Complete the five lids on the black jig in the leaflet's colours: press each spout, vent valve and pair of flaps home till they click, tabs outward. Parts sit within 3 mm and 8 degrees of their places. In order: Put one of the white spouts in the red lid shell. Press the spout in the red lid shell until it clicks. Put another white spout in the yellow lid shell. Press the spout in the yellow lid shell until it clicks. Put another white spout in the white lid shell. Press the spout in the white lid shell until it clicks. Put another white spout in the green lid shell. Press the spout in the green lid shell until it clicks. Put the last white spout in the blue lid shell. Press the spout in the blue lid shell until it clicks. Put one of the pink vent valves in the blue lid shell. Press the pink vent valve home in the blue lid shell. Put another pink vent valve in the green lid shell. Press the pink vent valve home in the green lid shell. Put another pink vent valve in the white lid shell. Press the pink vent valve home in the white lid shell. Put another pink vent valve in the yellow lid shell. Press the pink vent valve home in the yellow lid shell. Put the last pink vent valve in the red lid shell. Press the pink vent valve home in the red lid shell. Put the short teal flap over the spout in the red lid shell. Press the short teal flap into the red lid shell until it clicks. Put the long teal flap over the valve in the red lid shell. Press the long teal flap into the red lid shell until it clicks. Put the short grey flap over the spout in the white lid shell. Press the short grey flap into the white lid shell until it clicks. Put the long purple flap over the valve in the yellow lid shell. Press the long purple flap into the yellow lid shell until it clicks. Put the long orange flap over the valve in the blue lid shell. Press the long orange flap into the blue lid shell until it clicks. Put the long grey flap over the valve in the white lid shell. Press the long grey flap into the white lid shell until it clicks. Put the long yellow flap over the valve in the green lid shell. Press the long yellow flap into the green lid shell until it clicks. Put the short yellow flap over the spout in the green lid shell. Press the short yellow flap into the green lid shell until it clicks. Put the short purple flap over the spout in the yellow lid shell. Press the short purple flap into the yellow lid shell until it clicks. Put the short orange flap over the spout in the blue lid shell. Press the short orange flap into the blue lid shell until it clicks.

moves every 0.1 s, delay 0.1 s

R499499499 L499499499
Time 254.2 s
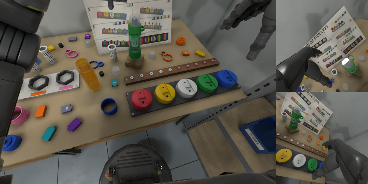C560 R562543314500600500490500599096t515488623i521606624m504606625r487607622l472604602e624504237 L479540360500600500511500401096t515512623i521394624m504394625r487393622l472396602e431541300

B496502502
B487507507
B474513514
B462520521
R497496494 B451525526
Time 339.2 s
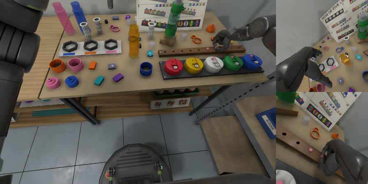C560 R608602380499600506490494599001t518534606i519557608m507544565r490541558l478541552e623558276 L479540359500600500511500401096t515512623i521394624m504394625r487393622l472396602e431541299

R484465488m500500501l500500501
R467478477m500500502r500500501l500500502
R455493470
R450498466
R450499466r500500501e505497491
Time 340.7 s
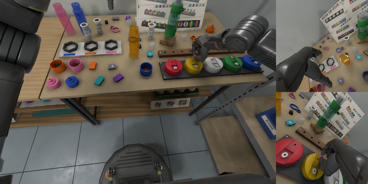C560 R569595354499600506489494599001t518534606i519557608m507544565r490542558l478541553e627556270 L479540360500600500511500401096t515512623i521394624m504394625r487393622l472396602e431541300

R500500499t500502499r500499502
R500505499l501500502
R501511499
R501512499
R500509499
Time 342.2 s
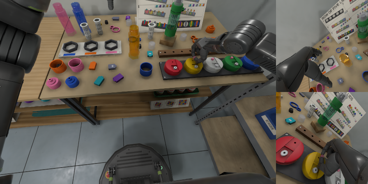C560 R569596354499600506489494599001t518534606i519557608m507544566r490542558l478541553e628556270 L479540360500600500511500401096t515512623i521394624m504394625r487393622l472396602e431541300

Rt500502499i500497498r500500501
R499497499m500500501l501500501
Rm500500502
Rr500499501l500500502
R499500499
R499505499
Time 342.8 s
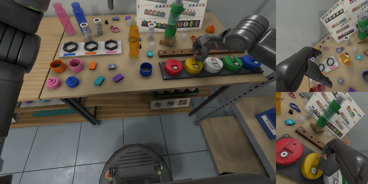C560 R569595354500600506489494599001t517534606i518557608m507544567r490541560l478541554e627556270 L479540360500600500511500401096t515512623i521394624m504394625r487393622l472396602e431541300

R498510499
R499511499
R499508499
R499504499
hold
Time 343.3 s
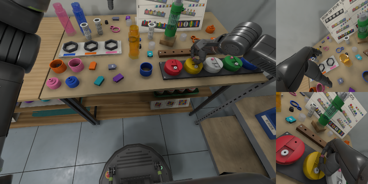C560 R569599354499600506489494599001t517534606i518557608m507544567r490541560l478541555e627557270 L479540360500600500511500401096t515512623i521394624m504394625r487393622l472396602e431541300

R500501499
R500501499
hold
R500498499t500503499i501496499r500501499l501500499
R500493499m500500499
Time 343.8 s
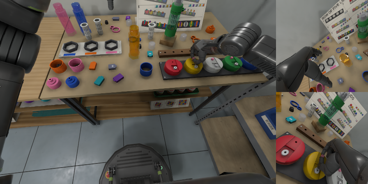C560 R569599354499600506489494599001t517534606i519557608m507544567r490541560l478541555e628557270 L479540360500600500511500401096t515512623i521394624m504394625r487393622l472396602e431541300

R500488499t500504499m500500498r500501498l500500498
R499486499
R499489498
hold
R499497499
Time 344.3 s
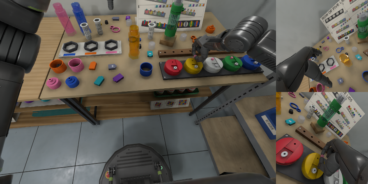C560 R569595354500600506489494599001t517534606i519557608m507544565r490542558l478541553e628556270 L479540360500600500511500401096t515512623i521394624m504394625r487393622l472396602e431541300

hold
hold
R499504500
R499510501
R499512500
R499508500
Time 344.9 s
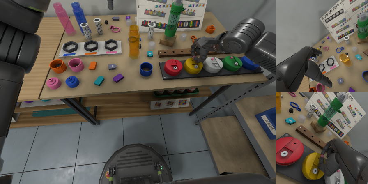C560 R569598354500600506489494599001t517534606i519557608m507544565r490542558l478541553e627557270 L479540360500600500511500401096t515512623i521394624m504394625r487393622l472396602e431541300

R499504499
Rt501503499l501501500
hold
hold
R499495499m500501499
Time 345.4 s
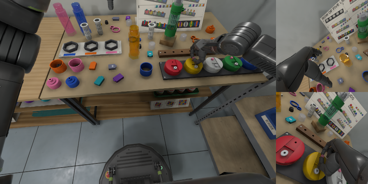C560 R569599354500600506489494599001t518534606i519557608m507544565r490542558l479541553e627558270 L479540360500600500511500401096t515512623i521394624m504394625r487393622l472396602e431541300

R499490499
R499486499
R499486499t501502499i500497499m500500501r500500501l500499500
Rm500499502l500499501e500495501
R499496499m500499503r500499502
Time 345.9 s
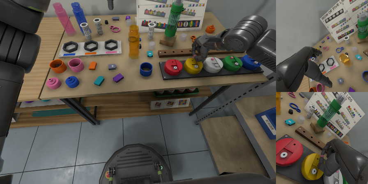C560 R569595354500600506489494599002t518534606i518557609m507544565r490542559l478541553e627556271 L479540360500600500511500401096t515512623i521394624m504394625r487393622l472396602e431541300

Rl500500502
hold
hold
R499505498
R499510497
R499512497
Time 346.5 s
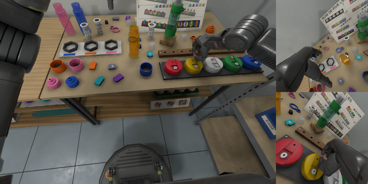C560 R569596354500600506489494599001t518534606i518557609m507544567r490541560l478541555e627556270 L479540360500600500511500401096t515512623i521394624m504394625r487393622l472396602e431541300

R499509498
hold
hold
hold
R499500499
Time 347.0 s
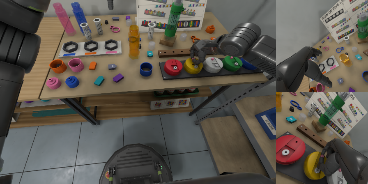C560 R569600353500600506489494599001t518534606i518557609m507544567r490541560l478541555e627557270 L479540360500600500511500401096t515512623i521394624m504394625r487393622l472396602e431541300

Rt499502499
R499501499t500501500i500499500
Rt500499500i500501500
R500500499t500498500i500501500
Rt500497500i500502499
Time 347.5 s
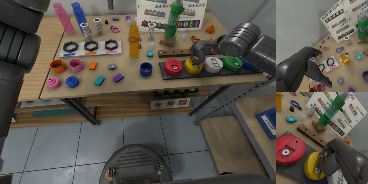C560 R569600354500600506489494599003t518533606i518558609m507544567r490541560l478541555e627557270 L479540360500600500511500401096t515512623i521394624m504394625r487393622l472396602e431541300

Rt501497501i500502500
Rt500494501i499506499m500500501r500500501l500500501
Rt499493502m500500504r500500502l500500502
Rt499493501m499500505
Rm499500504r500500502l500500502
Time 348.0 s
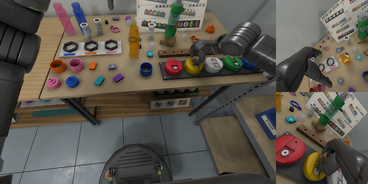C560 R569599354500600506489494599011t518529606i518564608m507544571r490541562l478541556e627557270 L479540360500600500511500401096t515512623i521394624m504394625r487393622l472396602e431541300

R499500498m500500503r500500502
R499495498t499496501m500500502r500500502
R499489499r500500502l501500501
R499488503t499499500
R499492507t500504500i500499500r500499501
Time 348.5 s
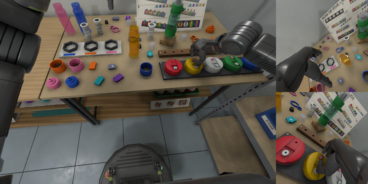C560 R569597354500600506489494599015t517524607i517565608m506543574r490541564l478540558e627556271 L479540360500600500511500401096t515512623i521394624m504394625r487393622l472396602e431541300

R499498508t501505500r500499501l500499501
R499502507
R500505503r500500501
R500508500
R499508499
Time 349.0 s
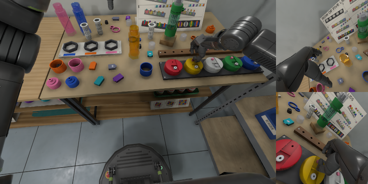C560 R569598357500600506489494599010t518529607i518564608m506543574r490540566l478539559e626557272 L479540360500600500511500401096t515512623i521394624m504394625r487393622l472396602e431541300

R499508499
R499508499
hold
hold
hold
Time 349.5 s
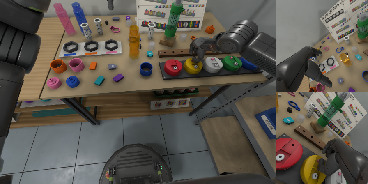C560 R569599358499600506489494599009t517530604i518564608m506543574r490540566l478539559e626558273 L479540360500600500511500401096t515512623i521394624m504394625r487393622l472396602e432541301

hold
R500499499
R501493500
R509489507t501498503
R519487514
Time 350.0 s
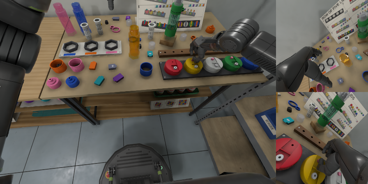C560 R569598358500600505489495599009t518530607i518564608m506543574r490540566l478539559e626557273 L479540360500600500511500401096t515512623i521394624m504394625r487393622l472396602e431541300

R531490523t499500500
R538495529t499501499
R541499532e497497506
R540499531500501500500
R535498527
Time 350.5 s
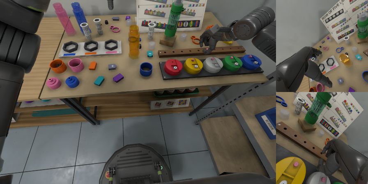C560 R586596371499600505489495599009t517530607i518564608m506543574r490540566l478539559e625556275 L479540359500600500511500401096t515512623i521394624m504394625r487393622l472396602e431541300

R529499522
R518504513
R509508506
R502506502
R500502500
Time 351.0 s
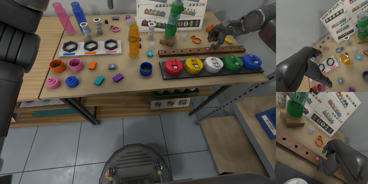C560 R597598379499600505490494599009t517530607i518564608m506543574r490540566l478539559e623557277 L479540359500600500511500401096t515512623i521394624m504394625r487393622l472396602e431541300

hold
hold
hold
R499507498
R499515498501500500500
R499519498
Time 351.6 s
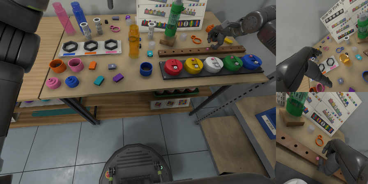C560 R597600379499600506490494599009t517530607i518564608m506543574r490540566l478539559e623558277 L479540359500600500511500401096t515512623i521394624m504394625r487393622l472396602e431541300

R499515499
R498508499
R498502499
R499500499
Rt501502500i501497500
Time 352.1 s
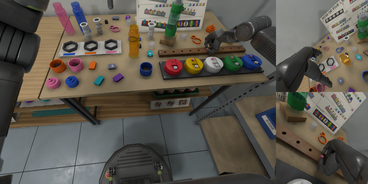C560 R597606379499600507490493599009t517530606i518564608m506543574r490540566l478539559e623560277 L479540359500600500511500401096t515512623i521394624m504394625r487393622l472396602e431541300

Rt501504500i501495500
Ri501495499
Ri500495500
Rt500502501i500495500
Rt500498500i500500499
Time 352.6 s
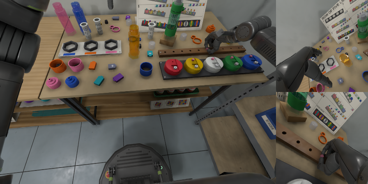C560 R597606379499600506490493599002t518534606i518558608m506544574r490540566l478539559e623560277 L479540359500600500511500401096t515512623i521394624m504394625r487393622l472396602e431541300

Rt500500499i500498498m500500499r500500499l501500499
Rt501501498m500500497r500500497l501500497
Rt501503499i501496499
Rt500503500m500500497r500500497
Rm500500497r500500497l500500498
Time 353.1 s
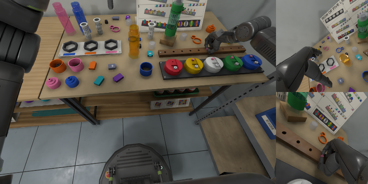C560 R597606379499600506490494599001t518534605i519557607m506544571r490540563l479540556e623560277 L479540359500600500511500401096t515512623i521394624m504394625r487393622l472396602e431541300

Rm500500497l500500498
Rt500503499i500496498m500500497r500500497l500501498
Rm500500497l500501498
R499495499
R499487499m500501498r500501498l500501498
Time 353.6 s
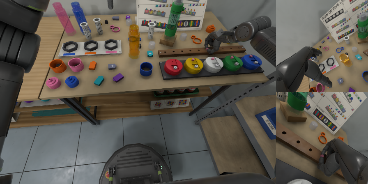C560 R597606379499600506490494599001t518534606i518557608m506544566r490540559l479541553e623560277 L479540359500600500511500401096t515512623i521394624m504394625r487393622l472396602e431541300

R498475498
R495463497
R483464490m500500499r499501499
R465479481
R452493474e502496497
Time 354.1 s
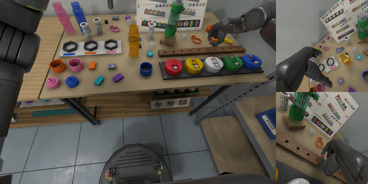C560 R590593376499600507490493599002t518534606i518557608m506545564r490542557l478541552e624556276 L479540359500600500511500401096t515512623i521394624m504394625r487393622l472396602e431541300

R448498472
R447498471
R446500471
R447499471
R448499472
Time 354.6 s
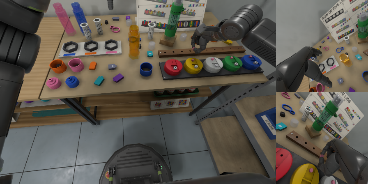C560 R562593360500600507490493599001t518534606i518557608m506545564r490542557l478541552e622557278 L479540360500600500511500401096t515512623i521394624m504394625r487393622l472396602e431541300

R451499473e488501517
R456499476e486500518
R467500481
R478503488
R489505493
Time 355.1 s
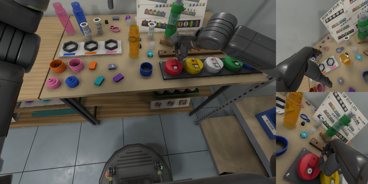C560 R545593351500600507490493599001t518534606i518557608m506545564r490542557l478541552e617558285 L479540359500600500511500401096t515512623i521394624m504394625r487393622l472396602e432541300

hold
hold
hold
R499505500
R499512500
R500514500
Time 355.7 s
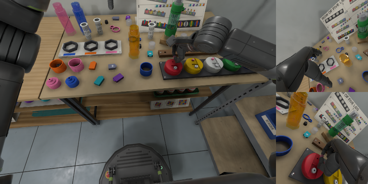C560 R544597351499600506490494599001t518534606i518557608m506545564r490542557l478541552e616559286 L479540359500600500511500401096t515512623i521394624m504394625r487393622l472396602e432541300

R500510499
hold
hold
R499502499
hold
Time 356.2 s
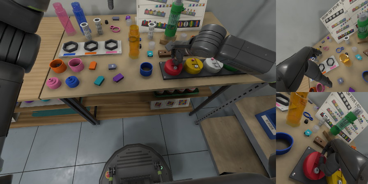C560 R544599351499600507490493599001t518535605i519557607m506545564r490542557l478541552e617560285 L479540359500600500511500401096t515512623i521394624m504394625r487393622l472396602e432541300

hold
R499496498
R499490498
R499486499
R499486499
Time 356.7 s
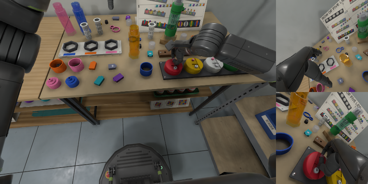C560 R544597351499600506490494599001t518535606i518557607m506545564r490542557l478541552e616559285 L479540359500600500511500401096t515512623i521394624m504394625r487393622l472396602e431541300

R499491499
hold
hold
hold
R500505499
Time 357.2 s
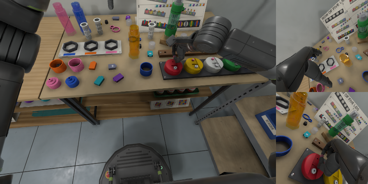C560 R544595351499600506490494599001t518535606i518557607m506545564r490542557l478541552e616559286 L479540359500600500511500401096t515512623i521394624m504394625r487393622l472396602e431541300

R500510499
R500512498
R499509498
R499504499
hold
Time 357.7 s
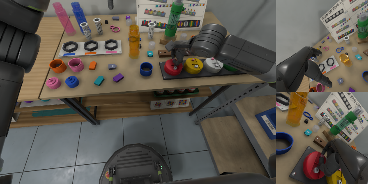C560 R544599351499600506490494599001t518535606i518557607m506545564r490542557l478541552e617561285 L479540359500600500511500401096t515512623i521394624m504394625r487393622l472396602e431541300

hold
R499500499
R499501499i501497499
Rt500501500i500499500
Rt500499500i500501500
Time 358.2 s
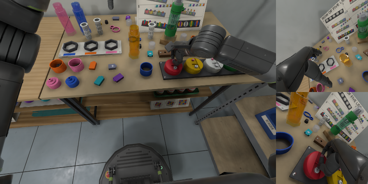C560 R544600351499600507490493599002t518534606i518558608m506545564r490542557l478541552e617561285 L479540359500600500511500401096t515512623i521394624m504394625r487393622l472396602e431541300

Rt500498500i500501500
Rt500497500i500502499
Rt500497501i500502499
Rt500495501i499504500
Rt500495501
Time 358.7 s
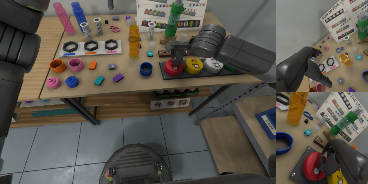C560 R544599351499600506490494599006t518532605i518562607m506545564r490542557l478541552e616561285 L479540359500600500511500401096t515512623i521394624m504394625r487393622l472396602e432541300

Rt500494501
Rt500494501
R499500497t500494502
R499495497t500493502
R499489497e500493501
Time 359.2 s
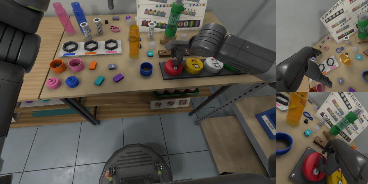C560 R544599351499600506490494599010t518529606i518563608m506545564r490542557l478541552e616560285 L479540359500600500511500401096t515512623i521394624m504394625r487393622l472396602e432541300

R499488502
R499492507t500503500i500501500m500499504r500499504l500500502
R498499508t500504500m500499507l501498505
R499502507500500500500m500499507l500499504
R499505503m500500505r500500502l500500503
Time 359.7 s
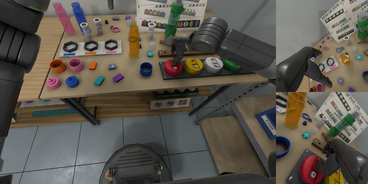C560 R544597354499600506490494599010t518529606i518564608m506543571r490541561l478540556e615559287 L479540359500600500511500401096t515512623i521394624m504394625r487393622l472396602e431541300

R499507500m500500503r500500502l500500502
R499509499
R499509499t500501500m500500501r500500502l500500501
Rt500500501r500500502l500500501
Rr500500502
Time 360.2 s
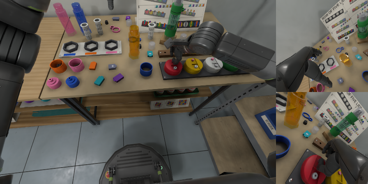C560 R544599355499600507490493599008t517531604i518564608m506543574r490541564l478540558e615561288 L479540360500600500511500401096t515512623i521394624m504394625r487393622l472396602e432541300

R500506500
Rt500498504r500500501l501499501
hold
R500502500
R501495500t500497504
R501484499
